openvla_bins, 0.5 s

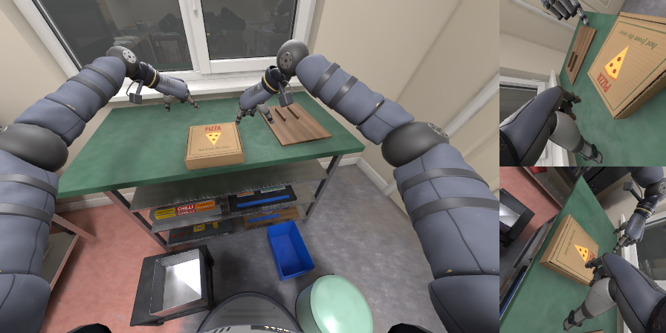R 14 -153 568, 10 42 90, -99 2 10, 72, tips 15 -12 123, 15 105 124, 6 43 75, -10 40 66, -21 39 59. L -259 -232 654, -9 28 96, -98 13 -13, 70, tips 15 12 123, 15 -102 125, 6 -44 74, -10 -40 66, -22 -39 60. Base. Head 0 46. Camera 444, 0 -70 -72

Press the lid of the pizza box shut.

133 125 128 128 128 128 189 128 128 128 128 128 128 128 128 128 128 128 128 128 128 128 124 127 125 128 128 128 186 128 128 128 128 128 128 128 128 128 128 128 128 128 128 128 128 128 128 128 128
